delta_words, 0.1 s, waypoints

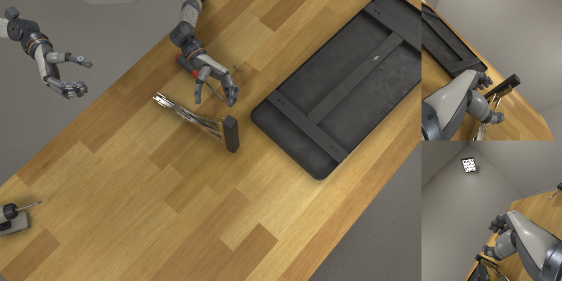R -335 875 477, 98 0 -18, -18 0 -98, 40, tips 15 19 124, 21 74 125, 4 75 126, -12 75 122, -28 77 109. L -23 1064 491, -7 20 -98, -100 -5 6, 75, tips 15 -2 124, 21 -92 125, 4 -92 126, -12 -92 121, -27 -93 108. Camera 1205, -3 94 33, 100 3 0

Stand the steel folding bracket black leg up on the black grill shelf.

R right 0 tipaway 0 close 1t500500500i500500500m500499499r500500500l500501500 L left 7 down 2 tipaway 2 ccw 5 close 1t500499500i500502500m499501500r500501500l500499500
